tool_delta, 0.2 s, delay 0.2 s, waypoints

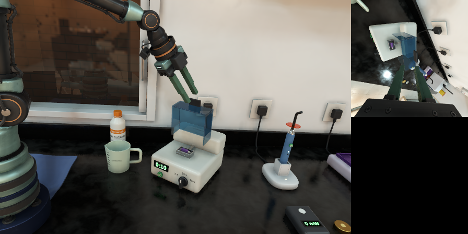R 57 193 668, 52 82 24, 56 -54 62, 27. Camera 1366, 3 37 93, 100 -7 0

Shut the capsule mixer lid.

R515529517499502485500
